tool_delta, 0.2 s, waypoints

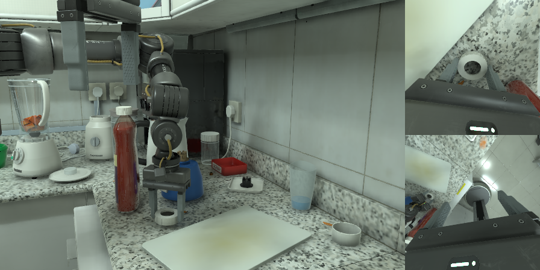R -121 16 445, 0 100 0, -29 0 -96, 110. L -90 369 812, -1 100 0, -96 -1 29, 61. Base. Camera 397, 0 20 98, 100 0 0

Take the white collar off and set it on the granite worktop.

R499500500 L499500510500500506490
